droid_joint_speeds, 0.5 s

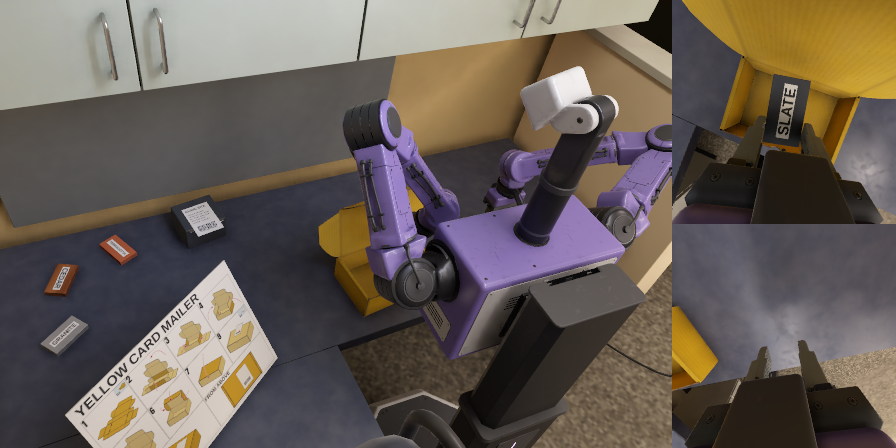R joints 135 62 33 136 -66 -77 84, 359 -239 132, 0 0 -100, 1 -100 0, 40. L joints 141 8 50 138 -67 -62 146, 328 84 154, 30 18 -94, 31 -95 -8, 51. Torso joints 717. Base. Camera -464 689 1188, 63 -33 -71, -36 -93 11

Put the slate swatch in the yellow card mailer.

[0.00, 0.00, 0.00, 0.00, 0.00, 0.00, 0.00, 0.57, -0.04, -0.04, -0.01, -0.01, -0.13, 0.04, 0.03, 0.55, -0.001, 0.000, 0.000, 0.000]
